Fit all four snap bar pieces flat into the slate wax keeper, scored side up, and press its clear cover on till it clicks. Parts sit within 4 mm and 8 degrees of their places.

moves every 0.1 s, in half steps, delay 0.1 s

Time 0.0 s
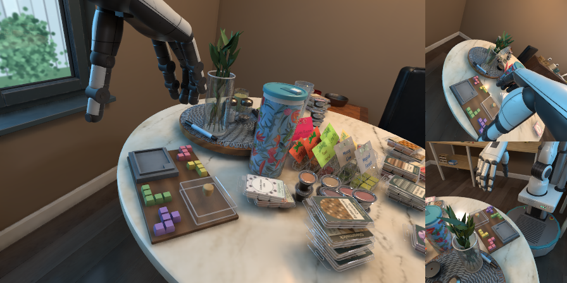C529 R475537345499600499565501576136t521485675i530648677m506649678r482650673l460647646e367475266

hold
Ri499500500m500498500
Ri497500500m500473498r500485502l500497502
Ri494500500m501437479r501441491l502469509
Ri493500499m502423446r502417458l509424494
Rm503446439r503431425l510414454
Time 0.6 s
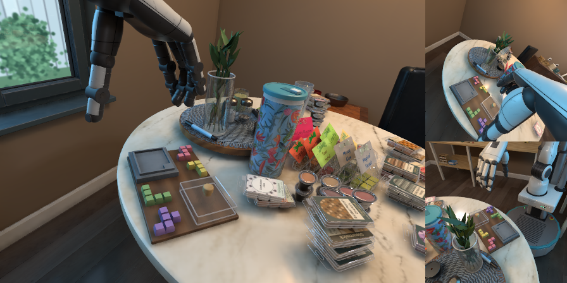C529 R474537345499600499565501576109t521484675i524647677m507583653r483587660l464607655e367475266

Rm502478458r502469435l506447436
R500500500m501496484l501487452
Rm500499491r501500492l499502479
Ri500501500r501500497l501501492
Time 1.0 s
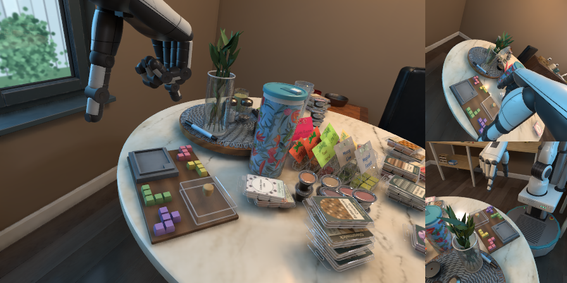C529 R474537345499600499565501576097t521484675i522643678m509562610r485557595l469555589e367475266

R503504503500496500500t500506501i500496500
R509514510500488500500t500511501i500490500
R517528521500480500500t500513501i500488500m500500499
R524538530500472500500t500513500i500489500
